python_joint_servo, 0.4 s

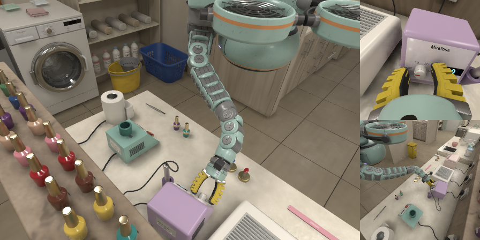R joints -78 22 -16 4 -65 -19 -126, 250 599 64, 47 67 -58, 88 -38 27, 44. Torso joints 542. Camera 354 1017 732, -3 -76 -65, -100 0 5
arm.servo_j([-1.369, 0.381, -0.286, 0.064, -1.133, -0.339, -2.201])
arm.gripper.move(0.044)
torso.move(0.542)

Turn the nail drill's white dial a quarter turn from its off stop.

arm.servo_j([-1.367, 0.380, -0.288, 0.065, -1.133, -0.340, -2.203])
arm.gripper.move(0.011)
